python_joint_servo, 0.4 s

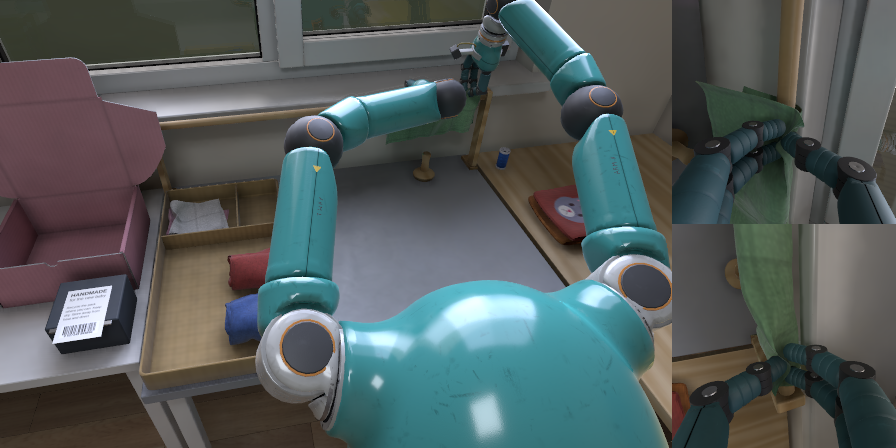R joints 145 52 -87 35 96 -92 15, 744 -276 232, 33 -2 -95, 95 -1 33, 0, tips 0 -6 143, 12 8 145, -12 7 145. L joints 148 25 -93 67 -125 72 84, 731 -108 222, 89 1 -46, 46 0 89, 0, tips 0 6 144, 12 -7 145, -12 -7 146. Torso joints 264. Base. Camera -226 253 721, 74 -15 -65, -20 -98 0
right.servo_j([2.532, 0.908, -1.513, 0.607, 1.680, -1.608, 0.261])
right.gripper.move(0.000)
right.move_thumb(0.000, -0.006, 0.143)
right.move_index(0.012, 0.008, 0.145)
right.move_middle(-0.012, 0.007, 0.145)
left.servo_j([2.589, 0.428, -1.625, 1.164, -2.175, 1.248, 1.473])
left.gripper.move(0.000)
left.move_thumb(0.000, 0.006, 0.144)
left.move_index(0.012, -0.007, 0.145)
left.move_middle(-0.012, -0.007, 0.146)
torso.move(0.264)
base.move(0.000, 0.000, 0.000)

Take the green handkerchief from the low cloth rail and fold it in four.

right.servo_j([2.535, 0.914, -1.511, 0.618, 1.678, -1.607, 0.267])
right.move_thumb(0.000, 0.000, 0.140)
right.move_index(0.012, 0.001, 0.142)
right.move_middle(-0.012, 0.001, 0.142)
left.servo_j([2.591, 0.425, -1.618, 1.147, -2.157, 1.249, 1.450])
left.move_thumb(0.000, -0.002, 0.140)
left.move_index(0.012, 0.000, 0.142)
left.move_middle(-0.012, 0.000, 0.143)
